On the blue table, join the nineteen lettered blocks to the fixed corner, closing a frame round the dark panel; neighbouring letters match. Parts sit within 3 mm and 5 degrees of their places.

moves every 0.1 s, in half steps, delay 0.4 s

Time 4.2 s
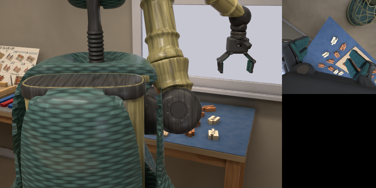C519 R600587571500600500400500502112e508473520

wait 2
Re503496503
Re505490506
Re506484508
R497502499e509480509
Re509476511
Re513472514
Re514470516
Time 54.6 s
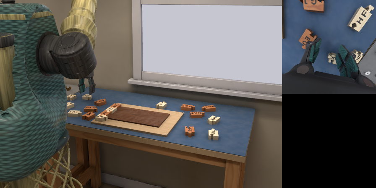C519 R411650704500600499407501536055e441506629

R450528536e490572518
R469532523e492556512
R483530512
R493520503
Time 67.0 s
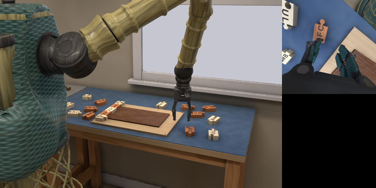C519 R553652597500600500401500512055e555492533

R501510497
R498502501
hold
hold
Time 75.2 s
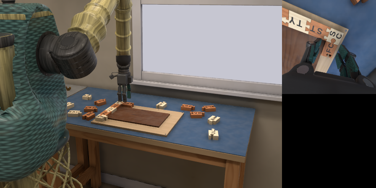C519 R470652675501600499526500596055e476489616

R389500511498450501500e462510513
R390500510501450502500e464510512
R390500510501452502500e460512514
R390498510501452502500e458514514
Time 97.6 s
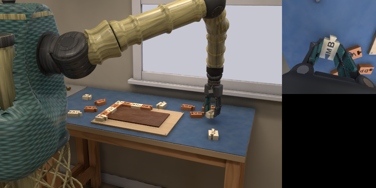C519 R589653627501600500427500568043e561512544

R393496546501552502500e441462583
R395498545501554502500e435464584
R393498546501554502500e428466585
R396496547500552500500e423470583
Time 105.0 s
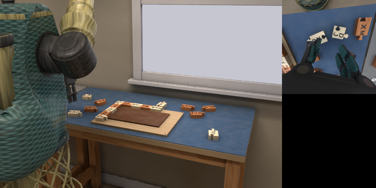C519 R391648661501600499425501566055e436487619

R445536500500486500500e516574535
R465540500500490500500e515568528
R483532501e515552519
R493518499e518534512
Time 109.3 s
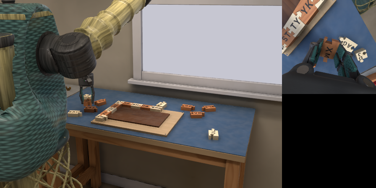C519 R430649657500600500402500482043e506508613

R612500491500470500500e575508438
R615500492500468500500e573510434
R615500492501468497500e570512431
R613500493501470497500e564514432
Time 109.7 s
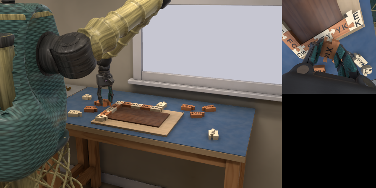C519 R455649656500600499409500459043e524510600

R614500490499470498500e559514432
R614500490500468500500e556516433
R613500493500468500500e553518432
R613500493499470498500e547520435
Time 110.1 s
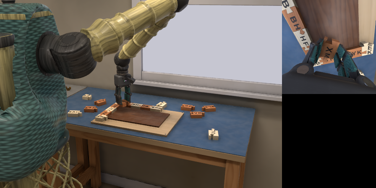C519 R480649654500600500421500439043e540513585

R613500493499470498500e542520437
R609502493502470499500e537522442
R602504492502472499500e532520449
R585508495499476498500e523520463
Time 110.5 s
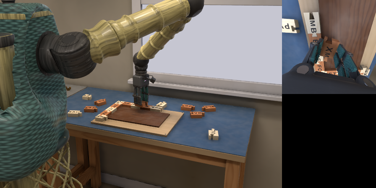C519 R505649653500600499437499422043e552517570

R566512496499482498500
R541516499499488498500
R523516498502492499500
R508512499
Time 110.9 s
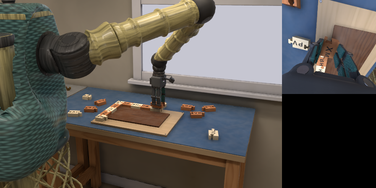C519 R528650651500600499455499411043e559522558

R502506499
R500502500499500498500
hold
hold
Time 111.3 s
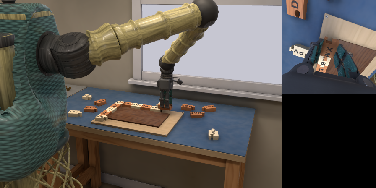C519 R534653651500600500461500408043e561525557

hold
hold
hold
hold
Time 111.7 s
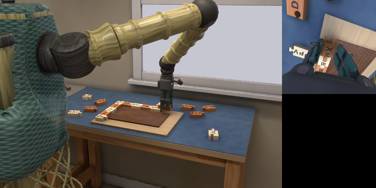C519 R534654651500600500461500408043e561525557

R499500498502502504500
R501496497505502511500
R501494497508500512500
R502496499
R498500501
R496504500
R497504499
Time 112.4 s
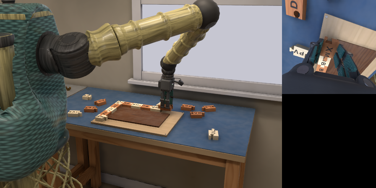C519 R535653651495600502460500408043e563527552

R500502500
R499502503
R498504501
R497506499
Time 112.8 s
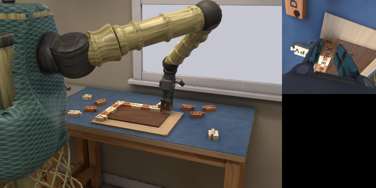C519 R534654651494600504461501408043e563527552

R497510499
R496510502
R496510502
R498510501
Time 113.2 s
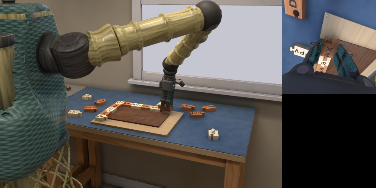C519 R535655651493600504461501408043e563527553

R500510500e502508499
R500510500e503514501
R499508498e501508502
hold
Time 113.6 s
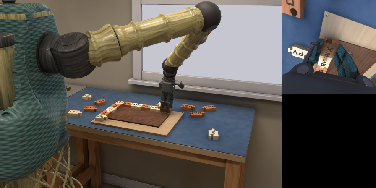C519 R534657651493600503461501408043e562528554

hold
R498500501
hold
R498500501500500500512
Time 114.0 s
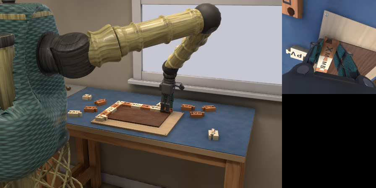C519 R534659651493600503461500408043e563530554

hold
hold
hold
hold
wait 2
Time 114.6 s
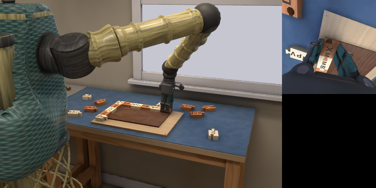C519 R534659651494600503461500408043e562530555

hold
R500492500
R498478501
R493466503
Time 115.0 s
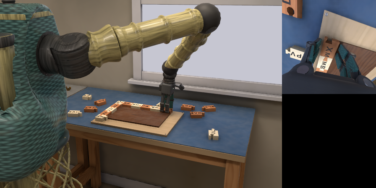C519 R534659651493600503461500408055e563530555

R482460508
R464466518
R441474535e480486539
R418482548497502499500e469484562
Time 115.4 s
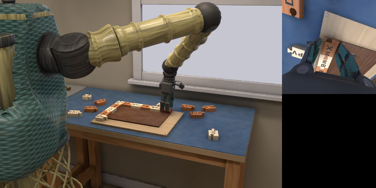C519 R534655651493600504461501408055e562528554

R401488558e456484583
R392494562499500498500e447486592
R392496562499500498500e444494591
R392498562499502498500e441496588
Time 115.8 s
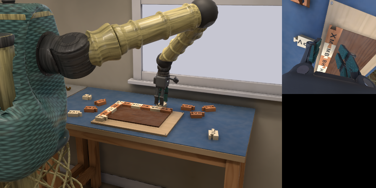C519 R522649658494600503460500408055e558524562

R392498562e437496585
R391500560499500498500e432498583
R392498562e429500580
R392498562e427504577
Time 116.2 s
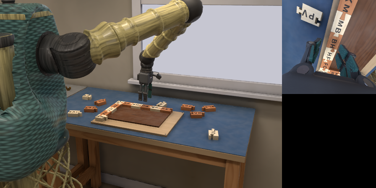C519 R499649671495600502459500409055e546522581

R395498560501502497500e425508573
R394498561e420508571
R392500562e417512568
R392500562499500498500e415518564
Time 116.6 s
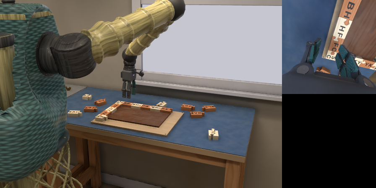C519 R475649684496600501459499409055e530522599

R392498562e411520562
R394498561e412522557
R394500561501502497500e407524553
R395502560e404528550
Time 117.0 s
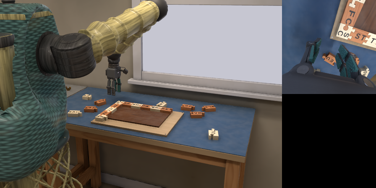C519 R452649698498600500459499409055e512525615

R396508557e404534545
R409514552e414540539
R427526542500500500500e425542529
R449534532e440542523
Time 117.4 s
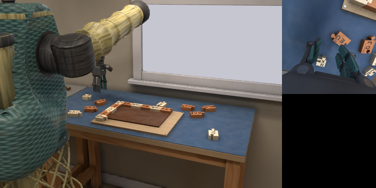C519 R428649711500600499458499409055e491531627

R470538520502500499500e462534513
R484532509e480530509
R497518503
R502508499
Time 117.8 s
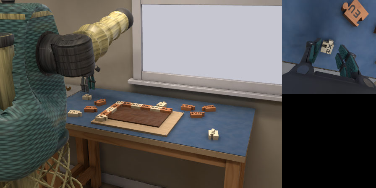C519 R412654720500600499457499409055e474540634

R502502499
hold
hold
R500506500
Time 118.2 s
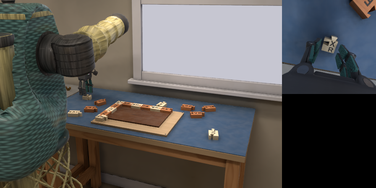C519 R409659721500600499457499410055e472544635

R500516500
R500524500
R500524500
R499516498
R499508498500500500460
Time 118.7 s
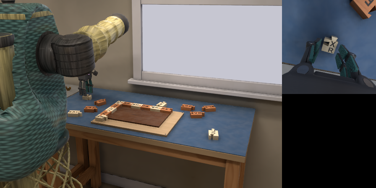C519 R409660721500600500457499409055e471545635

R500502500500500500460
R500500500500500500460
R500500500500500500460
R499498498500500500490
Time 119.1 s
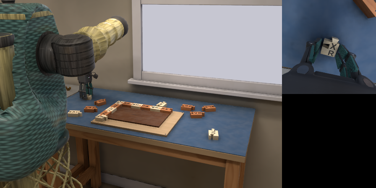C519 R409664721500600500457499409055e471547635

R499484498500500500490
R502466499500502500490
R513450494500508500500e519464494
R527442486500516500500e532450488
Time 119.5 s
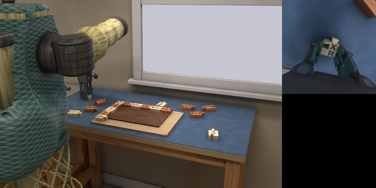C519 R410664721500600499457499409043e471547635

R549450472500532500500e550442480
R572464459498548501500e567444472
R591478448498560501500e574440465
R603488441498566501500e576440459
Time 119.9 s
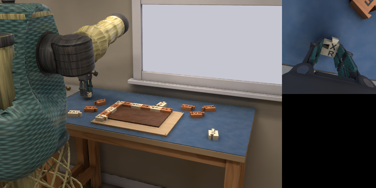C519 R411656720500600500454500411043e475539633

R608494438498570501500e575448457
R610498437498572501500e572450455
R608500438498570501500e565454455
R608500438497570499500e560456453
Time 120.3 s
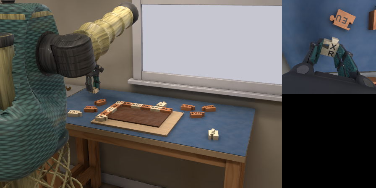C519 R428650711500600500424500435043e490526626

R608500438497572499500e554458454
R608500438498572501500e551460453
R608498438498570501500e549460452
R606500439497568499500e544462452
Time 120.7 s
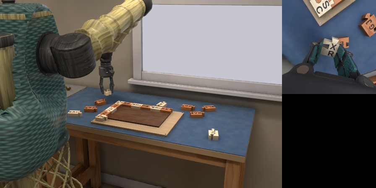C519 R452649698500600500402500482043e505515616

R607500441499570498500e541464451
R607500441499572498500
R605498440498570501500
R606498439498570501500e536474453
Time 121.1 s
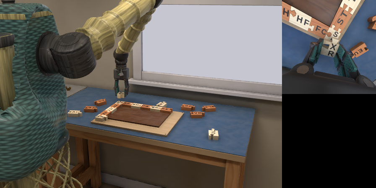C519 R476649685499600500406499535043e515506605

R608500438499570498500e534476454
R609500440499570498500
R607500441499568498500
R605500440497568499500e527484457
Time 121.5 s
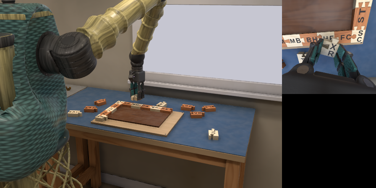C519 R499649672499600500438500578043e524500594

R603500441497568499500e529490458
R596504446499562498500e524492465
R581508457499552498500
R561514466500542500500
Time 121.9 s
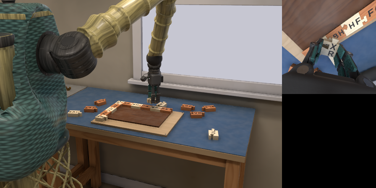C519 R523649659500600500486500599043e530495585

R540516476499528498500
R522514486499516498500
R509510496
R502506499
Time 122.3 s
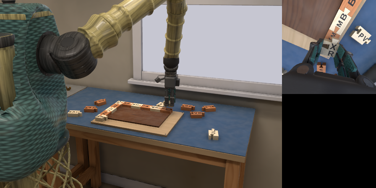C519 R543651648500600500529501596043e536495578

hold
hold
hold
hold
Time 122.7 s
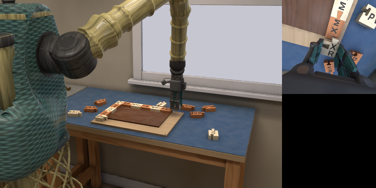C519 R547654646500600499539501592043e536496579

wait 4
R498498501
R496498502
hold
hold
hold
R499502498
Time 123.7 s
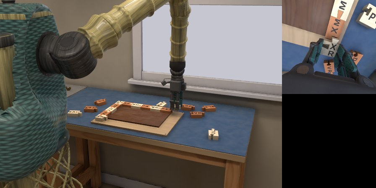C519 R547654646500600499539501592043e536496579

R499506498
R500508500
R498508501
R498506501
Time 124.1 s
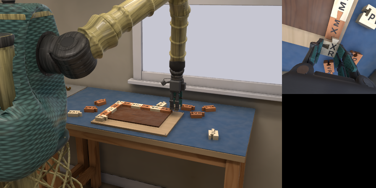C519 R547654646500600499539501592043e536496579

hold
R498502501
R498504501
R498506501
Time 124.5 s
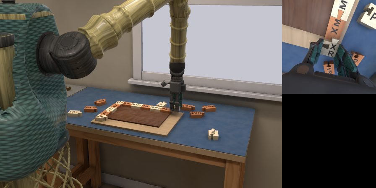C519 R547656646500600499539500592043e536497580

R498512501
R500500500
hold
R498500501
hold
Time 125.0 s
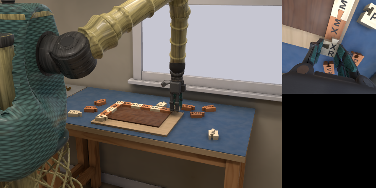C519 R547656646500600500539500592043e536498580

hold
hold
hold
R500498500499500498500
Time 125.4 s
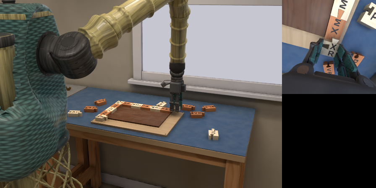C519 R547656646500600499539501592043e535498581

R500496500
R497498499
hold
R500502500
R501504502
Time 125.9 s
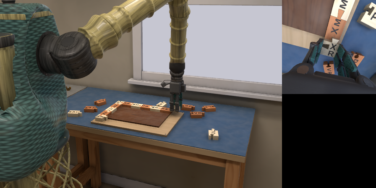C519 R547656646501600499539501592043e535497581

hold
R498502501
R497506499
R499510498
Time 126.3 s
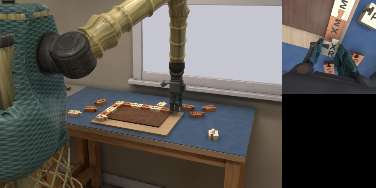C519 R547656646501600499539501592043e535498581

R499510498
R499510498
R497510499
R498510501
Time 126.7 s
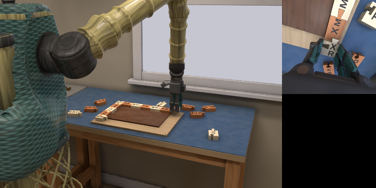C519 R547657646501600499539501592043e535498582

R498508501
R500504500
hold
hold
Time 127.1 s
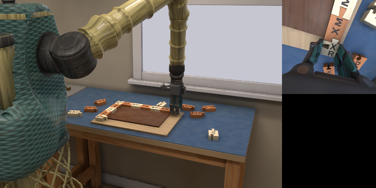C519 R547660646501600499539501592043e535500583

hold
R497500499500500500512
hold
hold
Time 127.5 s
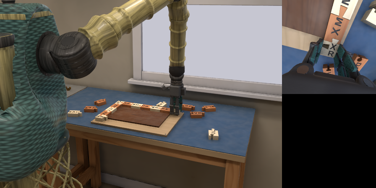C519 R547661646501600499539500592043e535501584

hold
R500492500
R500478500
R502468499500498500500
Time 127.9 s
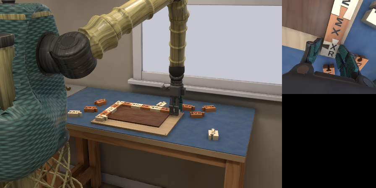C519 R547661646501600499539500592055e535501584

R511464500500494500500e511484475
R527470497500488500500e524494465
R550478495500478500500e538508457
R569488493500470500500e548522450
